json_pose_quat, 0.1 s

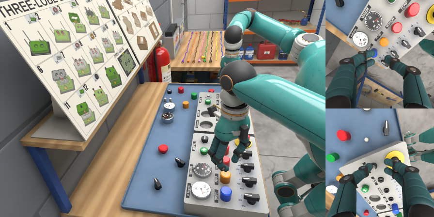R 385 -182 928, 0 0 -100, -94 34 0, 26, tips 0 -25 149, 12 18 147, -12 17 147. L 410 339 987, 0 0 -100, -79 -62 0, 21, tips 0 20 145, 12 -18 147, -12 -19 147. Base. Camera 461 786 1435, 20 -82 -54, -98 -19 -8
{"right": {"position": [0.385, -0.182, 0.928], "rotation": [0.000, -0.572, 0.820, 0.000], "gripper": 0.026, "thumb": [0.000, -0.025, 0.149], "index": [0.012, 0.018, 0.147], "middle": [-0.012, 0.017, 0.147]}, "left": {"position": [0.410, 0.339, 0.987], "rotation": [0.001, -0.899, 0.438, 0.000], "gripper": 0.021, "thumb": [0.000, 0.020, 0.145], "index": [0.012, -0.018, 0.147], "middle": [-0.012, -0.019, 0.147]}, "base": [0.000, 0.000, 0.000]}

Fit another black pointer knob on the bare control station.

{"right": {"position": [0.358, -0.217, 0.920], "rotation": [-0.001, -0.572, 0.820, 0.001], "gripper": 0.022, "thumb": [0.000, -0.021, 0.146], "middle": [-0.012, 0.018, 0.147]}, "left": {"position": [0.409, 0.339, 0.988], "rotation": [0.002, -0.899, 0.438, -0.001], "thumb": [0.000, 0.019, 0.146], "index": [0.012, -0.019, 0.147], "middle": [-0.012, -0.018, 0.147]}}
